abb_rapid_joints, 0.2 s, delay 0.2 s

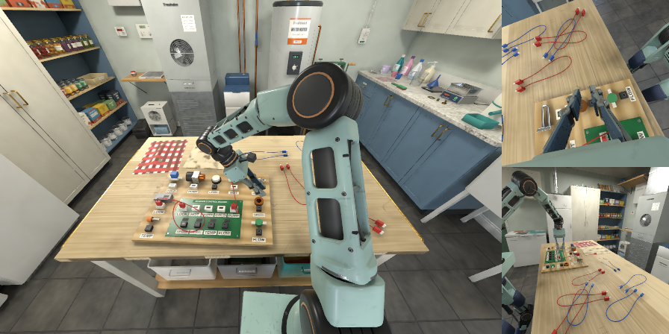R joints -4 39 44 101 -50 86 -23, 435 128 161, 1 -59 -81, -100 -2 1, 23. Torso joints 416. Base. Camera 3 140 678, 73 5 -68, 6 -100 0
MoveAbsJ [-3.9,39.4,43.7,101.1,-49.9,86.0,-23.4], vmax, fine, tool0;
g_MoveTo 22.9;
Set_torso [416.3];
Set_base [0.0,0.0,0.0];

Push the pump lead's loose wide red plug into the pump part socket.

MoveAbsJ [-4.4,39.5,43.2,100.0,-50.3,85.1,-21.4], vmax, fine, tool0;
g_MoveTo 36.0;
Set_base [0.0,0.4,0.0];
